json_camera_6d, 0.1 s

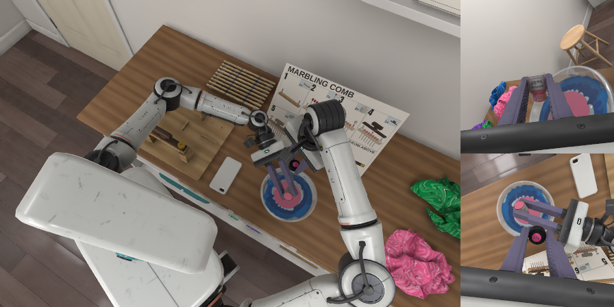R 182 30 761, 0 38 92, -50 -80 33, 30. L 188 129 868, 38 92 -11, -72 37 59, 30. Base. Camera 993, 0 -39 -92
{"right": {"position": [0.182, 0.030, 0.761], "rotation": [-0.868, 0.460, -0.188, -0.496, -0.802, 0.333], "gripper": 0.030}, "left": {"position": [0.188, 0.129, 0.868], "rotation": [-0.578, 0.143, -0.804, -0.723, 0.367, 0.585], "gripper": 0.030}, "base": [0.000, 0.000, 0.000]}

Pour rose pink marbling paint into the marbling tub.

{"right": {"position": [0.182, 0.030, 0.761], "rotation": [-0.868, 0.460, -0.188, -0.496, -0.802, 0.333], "gripper": 0.023}, "left": {"position": [0.188, 0.129, 0.868], "rotation": [-0.599, 0.158, -0.785, -0.706, 0.359, 0.611], "gripper": 0.000}, "base": [0.000, 0.000, 0.000]}
